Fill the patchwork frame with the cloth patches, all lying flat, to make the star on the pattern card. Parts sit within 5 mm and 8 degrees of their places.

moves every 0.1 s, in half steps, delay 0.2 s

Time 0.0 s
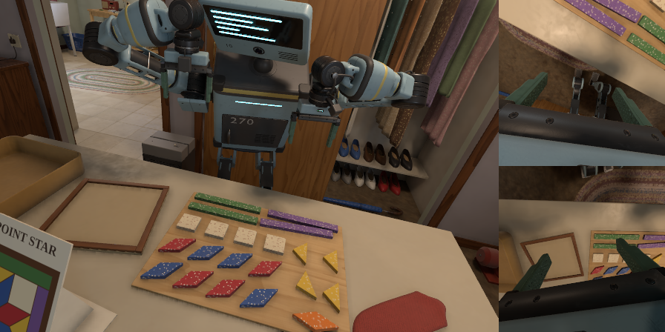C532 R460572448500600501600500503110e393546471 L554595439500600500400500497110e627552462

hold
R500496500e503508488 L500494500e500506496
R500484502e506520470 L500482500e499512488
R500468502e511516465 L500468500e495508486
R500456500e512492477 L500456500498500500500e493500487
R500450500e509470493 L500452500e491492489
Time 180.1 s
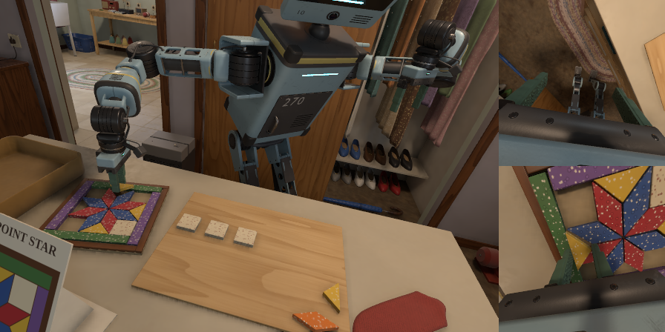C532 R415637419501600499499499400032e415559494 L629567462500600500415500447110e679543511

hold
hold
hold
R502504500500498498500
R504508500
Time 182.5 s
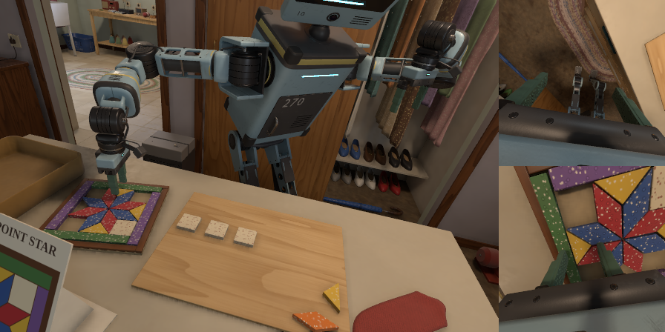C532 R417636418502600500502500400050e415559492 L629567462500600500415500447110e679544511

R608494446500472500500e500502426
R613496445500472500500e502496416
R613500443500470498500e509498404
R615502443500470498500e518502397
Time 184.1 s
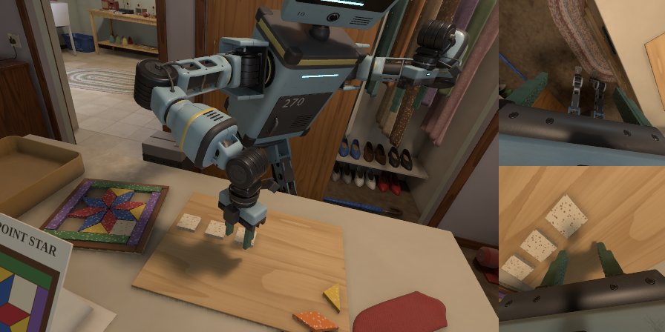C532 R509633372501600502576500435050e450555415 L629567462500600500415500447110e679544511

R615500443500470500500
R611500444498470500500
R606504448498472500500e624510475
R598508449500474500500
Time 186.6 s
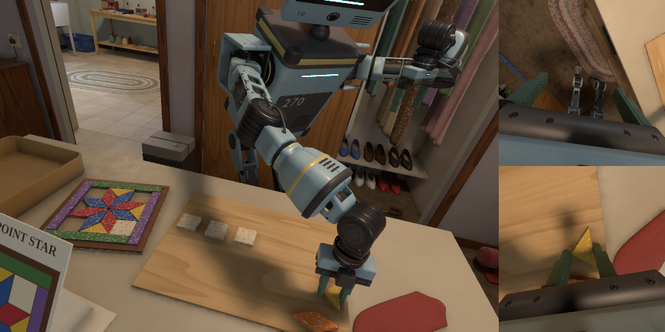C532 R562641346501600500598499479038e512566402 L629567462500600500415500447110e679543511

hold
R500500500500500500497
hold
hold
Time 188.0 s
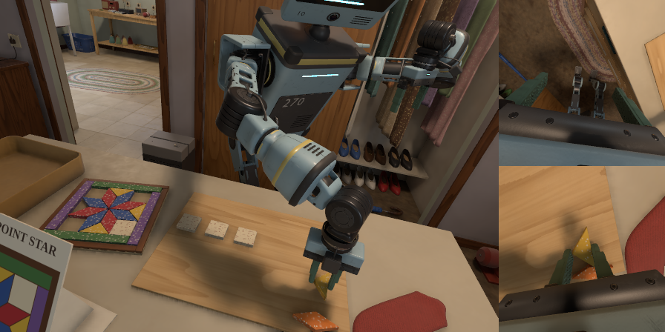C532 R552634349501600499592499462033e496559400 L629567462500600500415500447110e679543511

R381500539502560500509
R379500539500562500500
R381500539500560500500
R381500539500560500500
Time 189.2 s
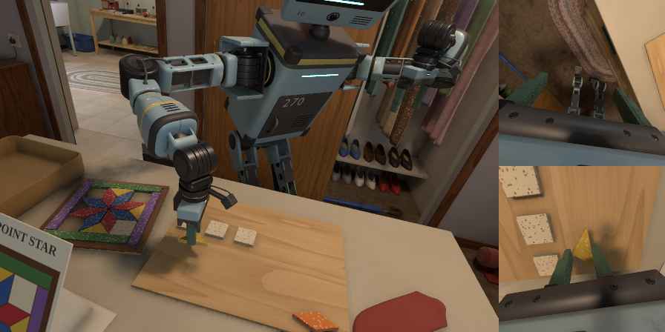C532 R476633374501600499485499401032e431556434 L629567462500600500415500447110e679543511

R380500541500560500500e466512582
R381500539500560500500e468508576
R379502541502560500500e477510568
R379500539500560500500e481510565
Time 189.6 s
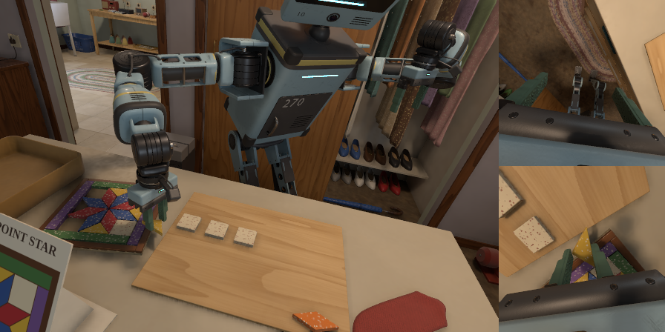C532 R451633382501600498443499418032e421558452 L629567462500600500415500447110e679543511

R381500539500560502500e486508557
R383502539500558502500
R387504539500558500500
R395508536500554500500
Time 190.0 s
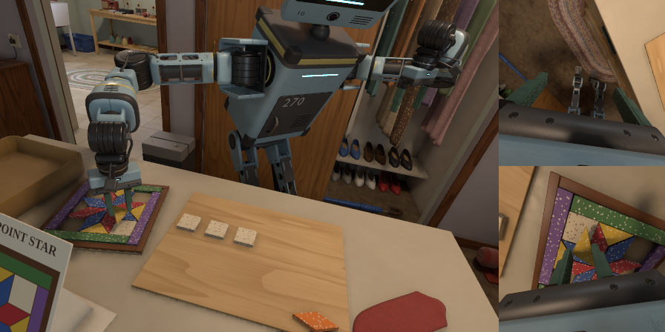C532 R425633390500600499413500450032e417560465 L629567462500600500415500447110e679543511

R411512529500546502500e499508518
R428516525500536502500
R453514516500522500500
R473510508500512500500
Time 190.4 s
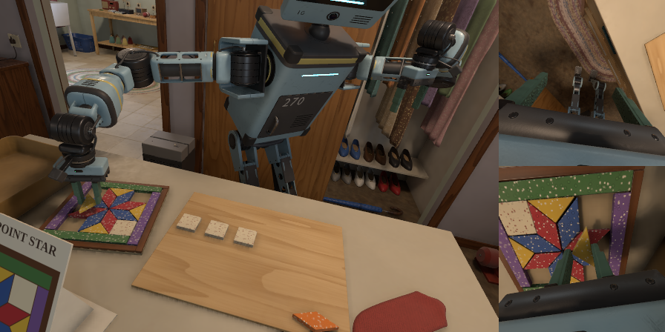C532 R403635397500600499401500488032e416560472 L629567462500600500415500447110e679544511

R490506503
hold
R500500500500500500500
hold
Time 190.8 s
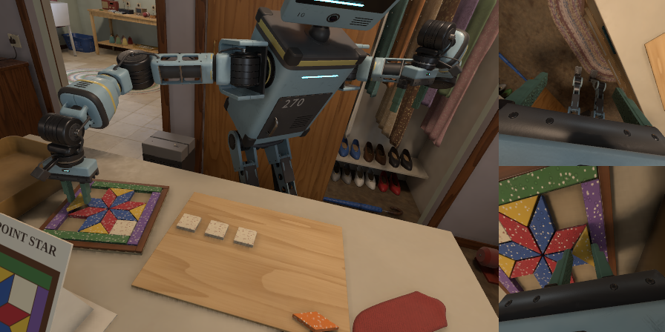C532 R396637399500600499400500500032e416561472 L629567462500600500415500447110e679544511

hold
R500506502
R498512504502502498500
R498516504
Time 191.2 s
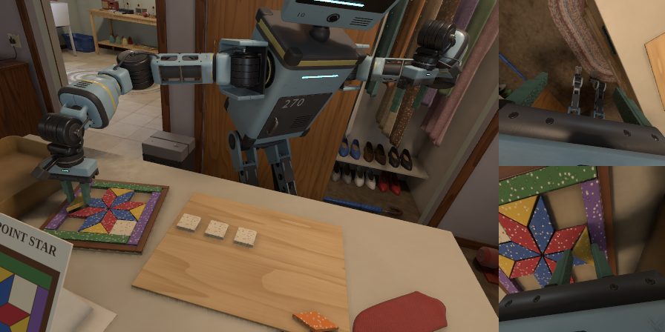C532 R396637399500600499400500500032e416561472 L629567462500600500415500447110e679544511

R500518500
R502514500
R504506500
hold
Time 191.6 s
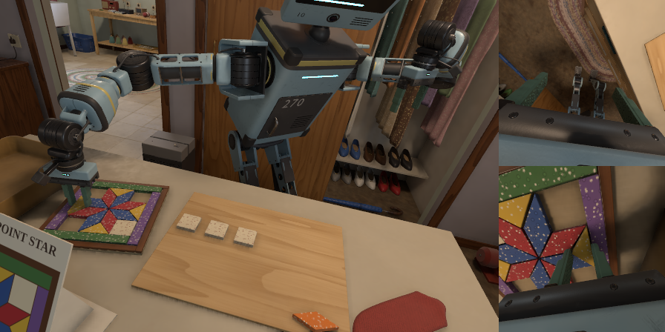C532 R395641400501600500400501501032e416562471 L629567462500600500415500447110e679544511

R500500500
hold
hold
R500500500500500500510
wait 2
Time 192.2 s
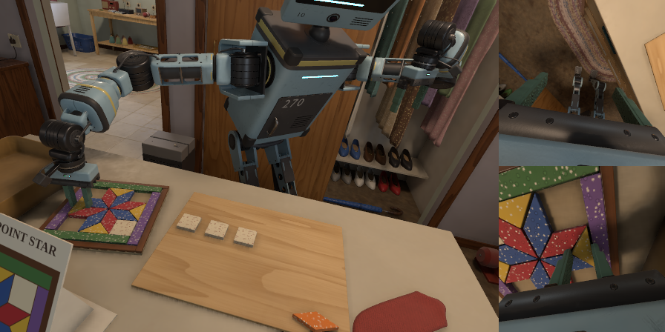C532 R396641400501600500400501501032e416562471 L629567462500600500415500447110e679544511

hold
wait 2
R500482500
R504466500500500500525e497500512
R524470498500502500500e499498514
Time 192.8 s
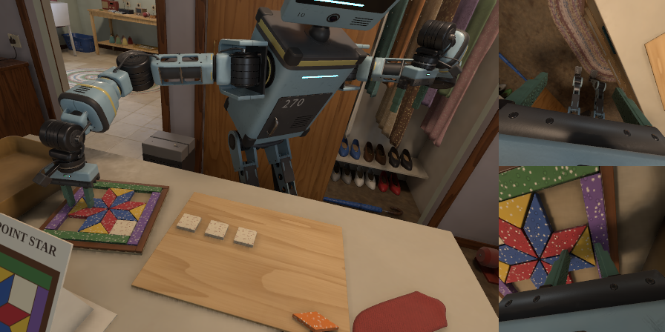C532 R396641400501600500400501501042e416562471 L629567462500600500415500447110e679544511

R553482494498504500500
R579486494500506500500
R599486492500508500500e499496508
R611492491500508500500
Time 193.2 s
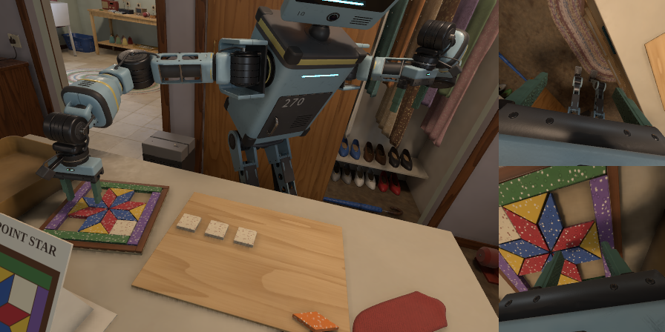C532 R401636399501600500400501502067e416561473 L629567462500600500415500447110e679544511

R617498489500510498500
R617498487500510498500e502498476
R619500489500510498500e504502468
R621500489500510498500e507500456
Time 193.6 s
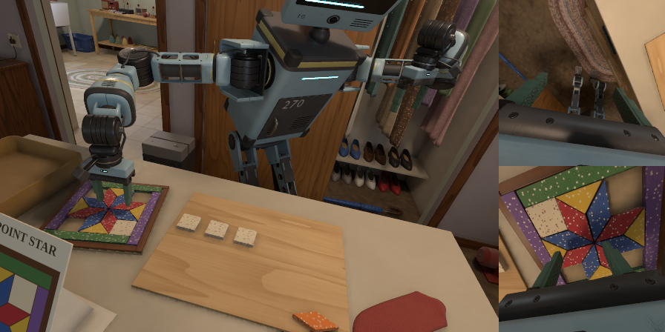C532 R424634398501600500400501509067e416560473 L629567462500600500415500447110e679544511

R619504493500510500500e510498451
R613504491498508500500e512496445
R605508492500508498500e517494439
R591514491500508498500e521496441
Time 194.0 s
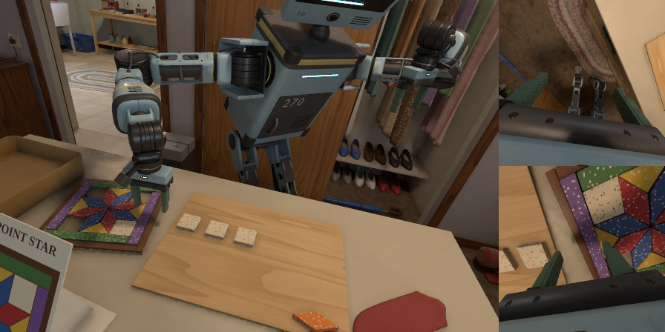C532 R450634396501600500401501516067e417559464 L629567462500600500415500447110e679544511

R573518494e518496449
R548514496500504500500e515498463
R526510498
R510506499
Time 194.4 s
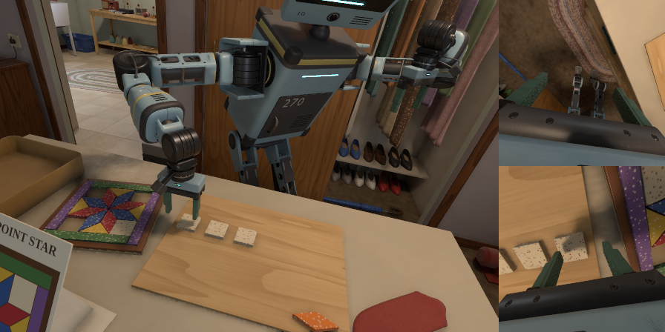C532 R469636395501600500402501521067e421559452 L629567462500600500415500447110e679543511

hold
R500500500
hold
R500502500
R500514500500500498500
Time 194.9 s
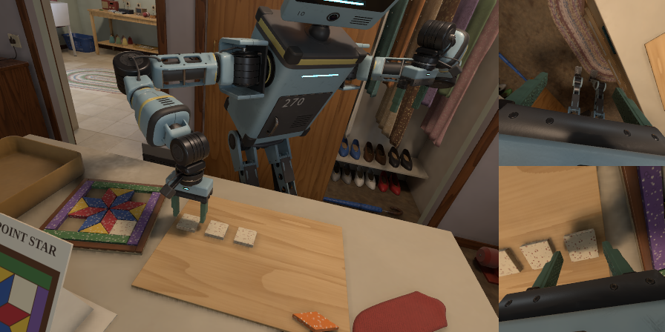C532 R472638395500600500402500522067e422558449 L629567462500600500415500447110e679543511

R500526500500500498497
R498522502
R498512502
R500504500500500500497
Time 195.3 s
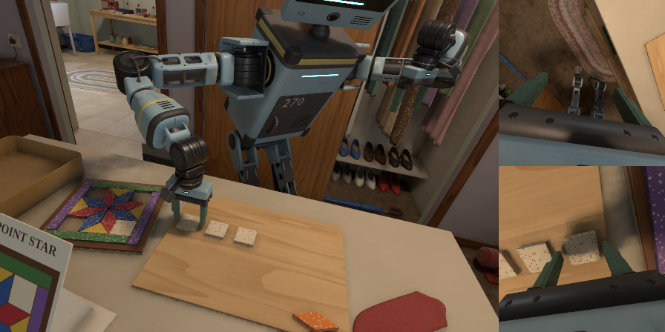C532 R472641395501600500402501522064e423558448 L629567462500600500415500447110e679543511

hold
hold
R500500500500500500497
hold
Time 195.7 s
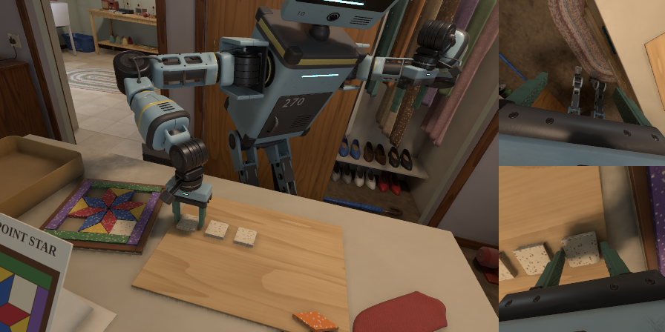C532 R472642395501600501402501522061e423558447 L629567462500600500415500447110e679543511

R500500500500500500497
hold
R500500500500500500497
hold
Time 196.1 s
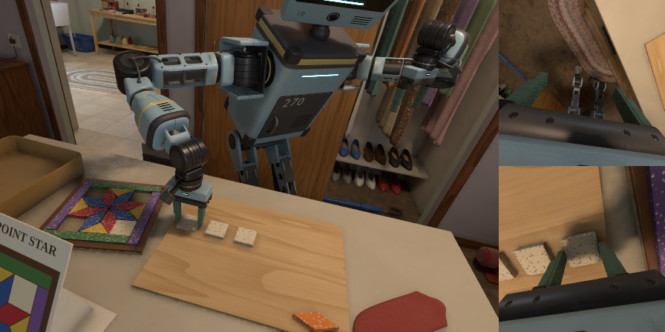C532 R472642395501600501402501522055e423558447 L629567462500600500415500447110e679543511

R500500500500500500497
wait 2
R500482500
R498466502
R481466511500498500500
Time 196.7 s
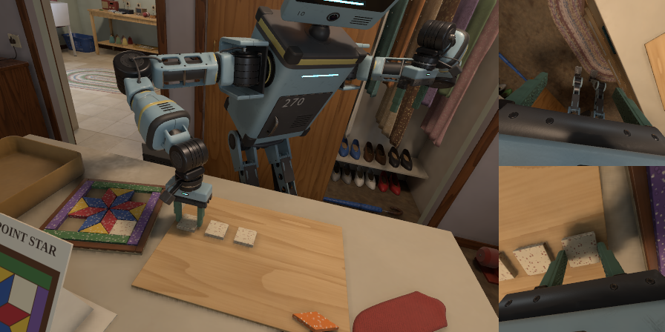C532 R472642395501600501402501522052e423558447 L629567462500600500415500447110e679543511

R458474523500494500500
R437478535500490500500e472510576
R420480544500488500500e475512592
R412488549500486500500e481506593
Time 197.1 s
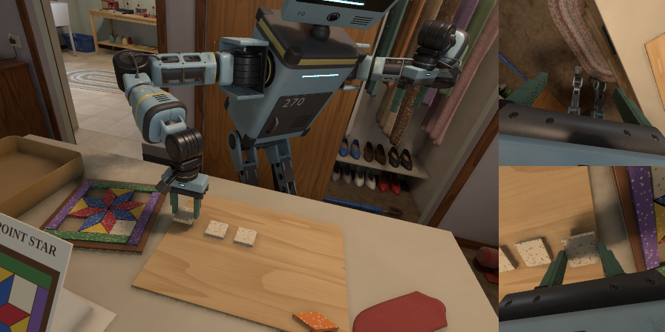C532 R468636397501600500402501520052e420558454 L629567462500600500415500447110e679544511

R406496553502486500500e485498593
R408504551502486502500e492498584
R414508548500486502500e496496576
R429514541500488500500e499496560
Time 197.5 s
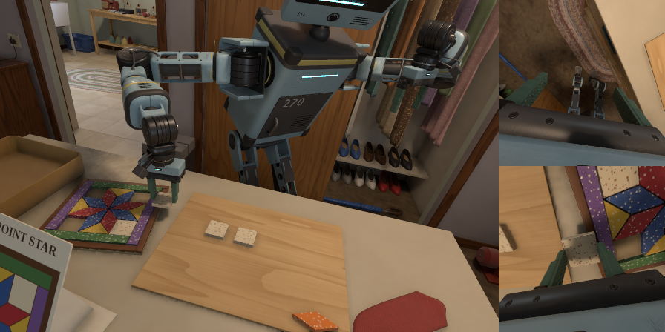C532 R450633407502600500401502510052e415560474 L629567462500600500415500447110e679544511

R443516532500492500500e501496542
R462514519e500498526
R477510510500498502500e501502512
Re500498506
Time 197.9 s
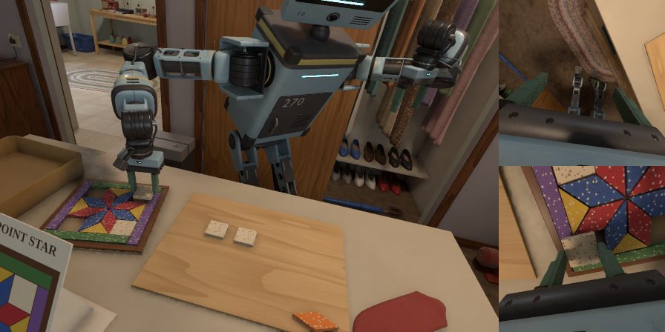C532 R435636416502600500400502502052e415559487 L629567462500600500415500447110e679544511

R498502504
hold
R500502500
hold
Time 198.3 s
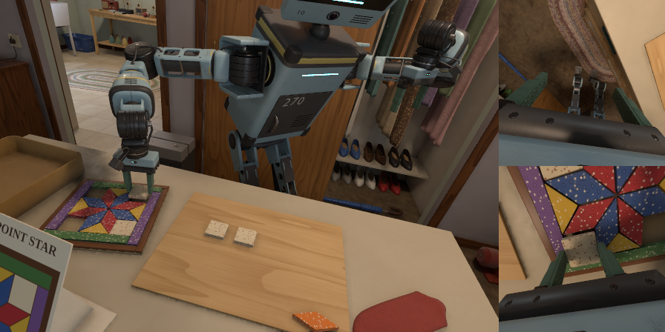C532 R432637417501600500400501501052e415559489 L629567462500600500415500447110e679543511

R500506500500498498500
R500514500
R500518500
R500516500
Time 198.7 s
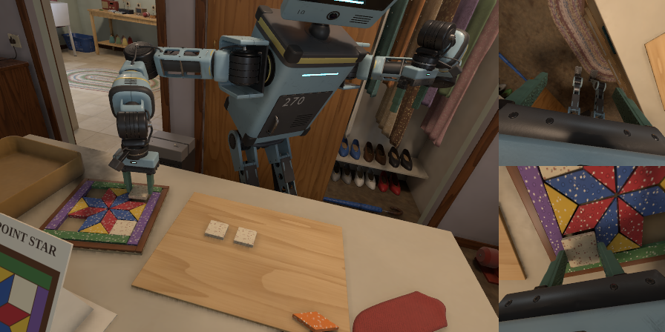C532 R432638417501600500400501500052e415559489 L629567462500600500415500447110e679543511

R500512500
hold
R500502498
hold
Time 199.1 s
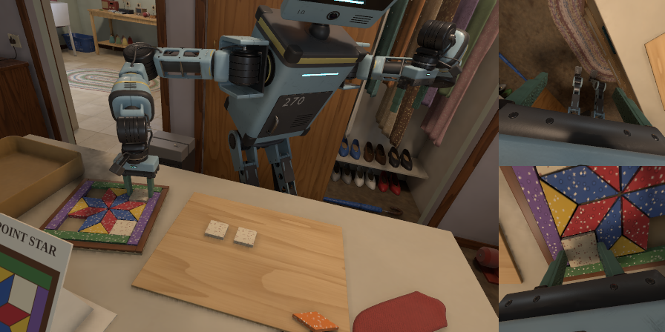C532 R431641417502600500400502500052e415559488 L629567462500600500415500447110e679543511

hold
hold
R500500500500500500507
hold
hold
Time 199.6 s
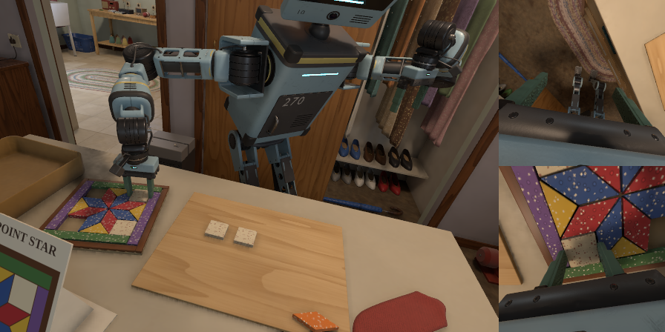C532 R431641417502600500400502500052e415559488 L629567462500600500415500447110e679543511

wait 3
R500482500e502504504
R504466498500500500508
R525468492500502500500
R548480480500506500500
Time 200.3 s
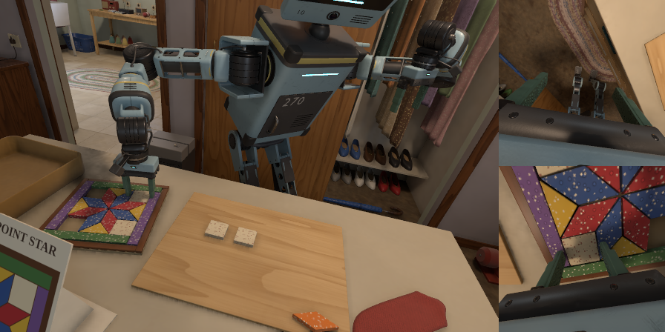C532 R431640417502600500400502500059e415559488 L629567462500600500415500447110e679543511

R575486466500508500500e500504446
R594488457500510500500e501508430
R606492452500510500500e507504408
R610496448500512500500e514500393
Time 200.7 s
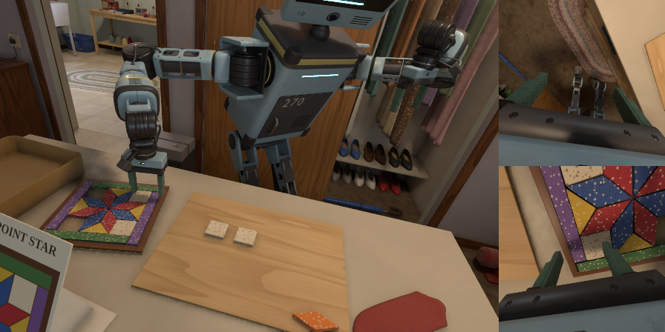C532 R441635413502600500400502503067e415559483 L629567462500600500415500447110e679544511

R614502449500512500500e521500387
R614500449500512500500e531496388
R610504452500512500500
R602508456500510500500
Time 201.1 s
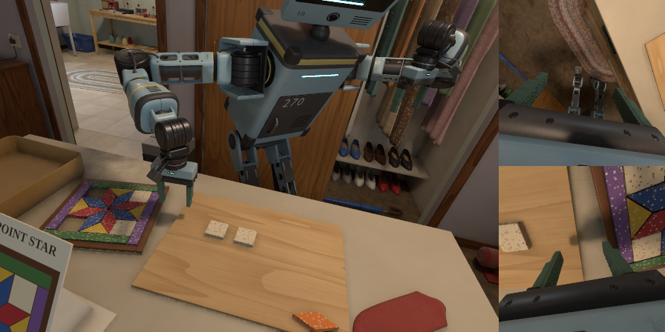C532 R464633402501600500401501512067e418559462 L629567462500600500415500447110e679543511

R587514463500508498500
R566516471500506498500
R544514481500504500500
R525512490498504500500
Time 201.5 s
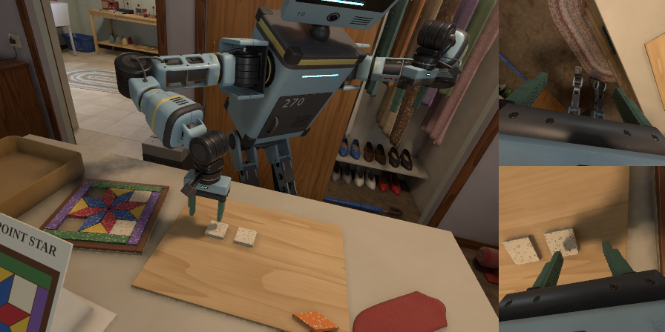C532 R486635393500600501402500519067e427557439 L629567462500600500415500447110e679544511

R510506495
hold
hold
R500514498
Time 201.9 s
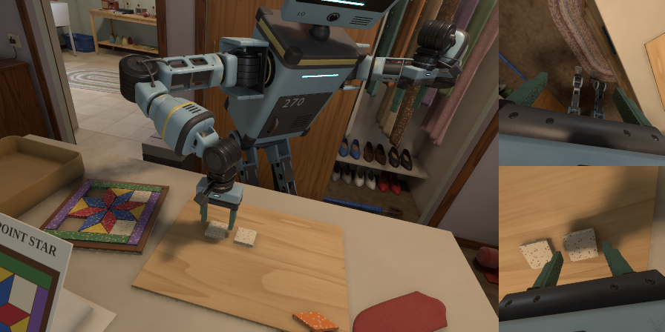C532 R492638391500600501402500522067e432557432 L629567462500600500415500447110e679544511

R500528498502498500497
R500524500
R500512500500500500497
hold
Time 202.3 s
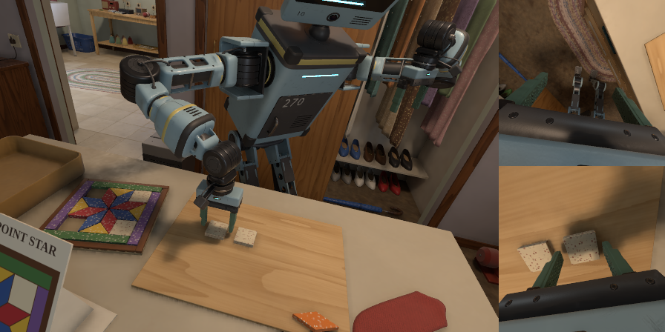C532 R492640390500600501402500522064e433557431 L629567462500600500415500447110e679544511

hold
R500500500500500500497
hold
R500500500500500500497
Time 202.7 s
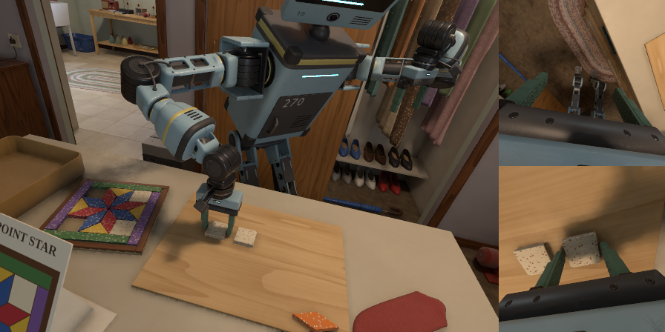C532 R492642390500600501402500522061e433557431 L629567462500600500415500447110e679544511

hold
R500500500500500500497
hold
hold
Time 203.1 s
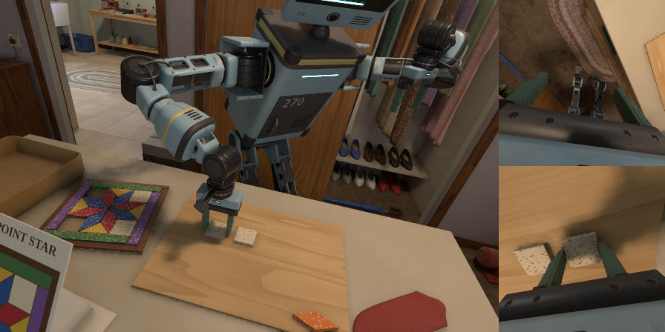C532 R492642390500600501402500522055e433557431 L629567462500600500415500447110e679544511

R500500500500500500497
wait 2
R500482500
R494466500
R474466498
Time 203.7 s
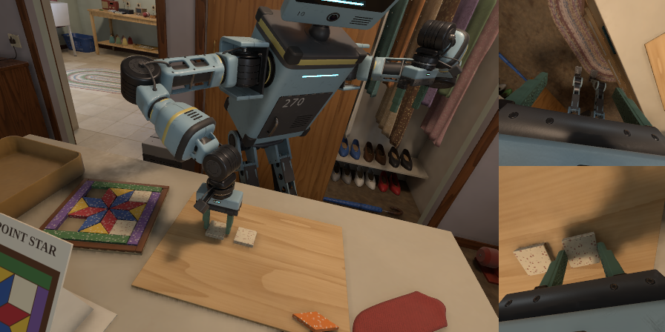C532 R492642390500600501402500522052e433557431 L629567462500600500415500447110e679544511

R448474496500496500500
R416478496500494500500
R394480494500494500500e460510573
R380488493500492500500e462514573
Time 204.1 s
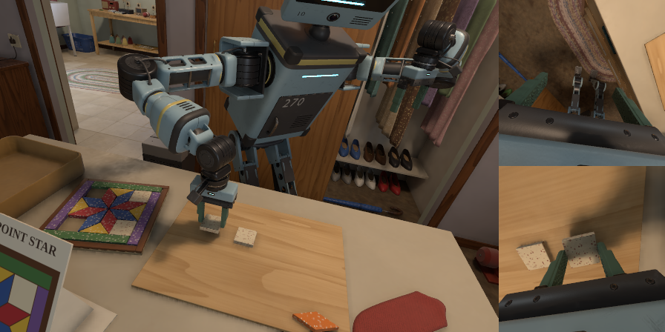C532 R487635390500600501402500521052e429557436 L629567462500600500415500447110e679544511

R376496492500492500500e471512564
R374502492500492500500e478508554
R374502492500492500500e482504549
R374500492500492502500e489506535
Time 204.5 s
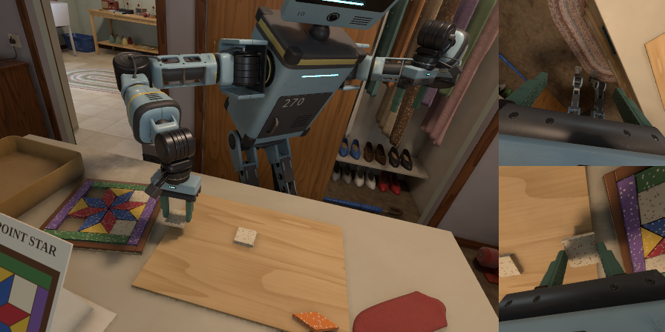C532 R463633388501600501401501515052e421559451 L629567462500600500415500447110e679544511

R374498492500492502500e492506525
R374500492500490500500e495502516
R374502492500490500500e500502504
R378504493500492502500e502502494
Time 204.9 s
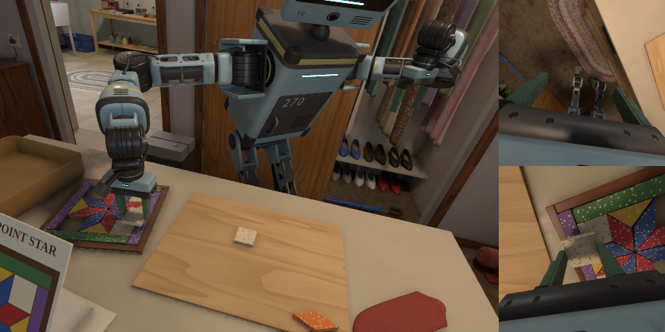C532 R436633386501600500400501509052e418560459 L629567462500600500415500447110e679544511

R388508493500492502500e505502484
R406514493500494502500e508500475
R428516494500496500500e510502475
R452514494500496500500
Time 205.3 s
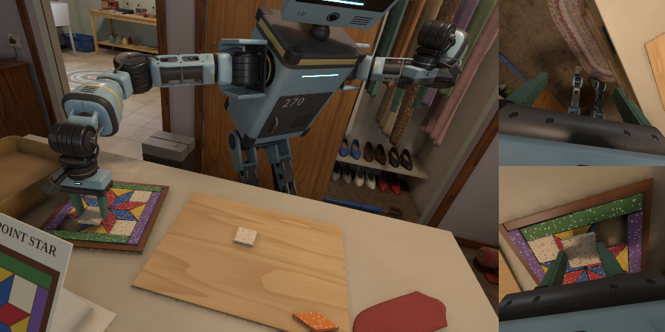C532 R410634384502600500400502503052e419560458 L629567462500600500415500447110e679544511

R472510496
R488506497
R496502500498500502500
R500500500
